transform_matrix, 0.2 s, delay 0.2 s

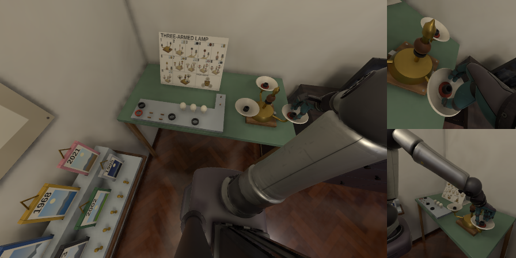R 469 -283 910, 0 -1 -100, 99 -16 1, 51, tips 15 13 125, 24 78 125, 7 79 126, -10 43 57, -22 41 51. Base. Camera 8 162 1427, 49 7 -87, 14 -99 0
matrix: 0.158 0.987 0.004 0.469 0.987 -0.158 -0.011 -0.283 -0.010 0.005 -1.000 0.910; gripper: 0.051; thumb: 0.015 0.013 0.125; index: 0.024 0.078 0.125; middle: 0.007 0.079 0.126; ring: -0.010 0.043 0.057; little: -0.022 0.041 0.051
base: 0.000 0.000 0.000

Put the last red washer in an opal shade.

matrix: -0.100 0.995 0.007 0.466 0.995 0.100 -0.011 -0.223 -0.012 0.006 -1.000 0.983; gripper: 0.054; thumb: 0.015 0.012 0.125; index: 0.024 0.081 0.125; middle: 0.007 0.081 0.125; ring: -0.010 0.039 0.064; little: -0.022 0.040 0.057
